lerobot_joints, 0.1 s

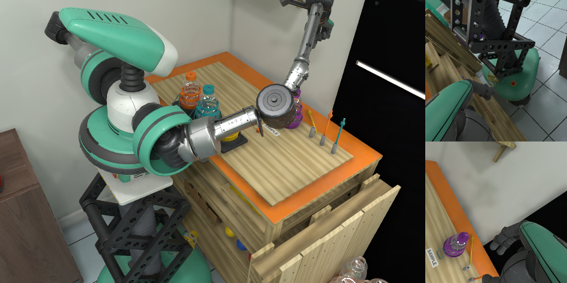R joints 120 32 -75 61 94 -87 3, 594 -163 1311, 1 1 -100, 86 50 1, 40, tips 15 20 125, 24 74 126, 6 74 125, -10 40 66, -22 39 59. L joints 44 114 -75 124 115 -62 -102, 190 422 868, -7 26 -96, 24 94 24, 96, tips 15 10 123, 24 -104 125, 6 -104 125, -10 -40 66, -21 -39 59. Torso joints 280. Base. Camera -295 -858 1848, 44 61 -66, 82 -57 2
{"right_j1.pos": 119.5, "right_j2.pos": 32.5, "right_j3.pos": -74.5, "right_j4.pos": 61.4, "right_j5.pos": 94.0, "right_j6.pos": -87.1, "right_j7.pos": 3.0, "right_grip.pos": 41, "right_thumb_x.pos": 14.8, "right_thumb_y.pos": 19.6, "right_thumb_z.pos": 124.7, "right_index_x.pos": 23.7, "right_index_y.pos": 74.1, "right_index_z.pos": 125.6, "right_middle_x.pos": 6.3, "right_middle_y.pos": 74.2, "right_middle_z.pos": 125.4, "right_ring_x.pos": -9.6, "right_ring_y.pos": 40.3, "right_ring_z.pos": 65.7, "right_little_x.pos": -21.5, "right_little_y.pos": 39.2, "right_little_z.pos": 59.5, "left_j1.pos": 44.4, "left_j2.pos": 114.3, "left_j3.pos": -74.9, "left_j4.pos": 124.3, "left_j5.pos": 114.6, "left_j6.pos": -62.3, "left_j7.pos": -102.1, "left_grip.pos": 100, "left_thumb_x.pos": 14.9, "left_thumb_y.pos": 10.3, "left_thumb_z.pos": 123.4, "left_index_x.pos": 23.9, "left_index_y.pos": -104.1, "left_index_z.pos": 124.9, "left_middle_x.pos": 6.0, "left_middle_y.pos": -104.3, "left_middle_z.pos": 125.0, "left_ring_x.pos": -9.8, "left_ring_y.pos": -40.3, "left_ring_z.pos": 65.8, "left_little_x.pos": -21.0, "left_little_y.pos": -39.2, "left_little_z.pos": 59.1, "t1.pos": 279.9, "forward.pos": 0.0, "left.pos": 0.0, "turn_left.pos": 0.0}

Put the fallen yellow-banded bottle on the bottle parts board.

{"right_j1.pos": 119.5, "right_j2.pos": 32.5, "right_j3.pos": -74.5, "right_j4.pos": 61.4, "right_j5.pos": 94.1, "right_j6.pos": -87.2, "right_j7.pos": 2.9, "right_grip.pos": 41, "right_thumb_x.pos": 14.9, "right_thumb_y.pos": 19.5, "right_thumb_z.pos": 125.0, "right_index_x.pos": 23.7, "right_index_y.pos": 74.2, "right_index_z.pos": 125.6, "right_middle_x.pos": 6.2, "right_middle_y.pos": 74.2, "right_middle_z.pos": 125.8, "right_ring_x.pos": -9.7, "right_ring_y.pos": 39.5, "right_ring_z.pos": 65.0, "right_little_x.pos": -21.5, "right_little_y.pos": 39.4, "right_little_z.pos": 59.8, "left_j1.pos": 38.4, "left_j2.pos": 107.4, "left_j3.pos": -75.3, "left_j4.pos": 123.7, "left_j5.pos": 101.4, "left_j6.pos": -59.0, "left_j7.pos": -91.4, "left_grip.pos": 100, "left_thumb_x.pos": 15.1, "left_thumb_y.pos": 10.5, "left_thumb_z.pos": 123.2, "left_index_x.pos": 23.8, "left_index_y.pos": -104.2, "left_index_z.pos": 124.3, "left_middle_x.pos": 6.0, "left_middle_y.pos": -104.5, "left_middle_z.pos": 125.0, "left_ring_x.pos": -9.9, "left_ring_y.pos": -40.5, "left_ring_z.pos": 65.9, "left_little_x.pos": -21.3, "left_little_y.pos": -39.3, "left_little_z.pos": 58.3, "t1.pos": 279.9, "forward.pos": -0.1, "left.pos": 0.0, "turn_left.pos": 0.0}
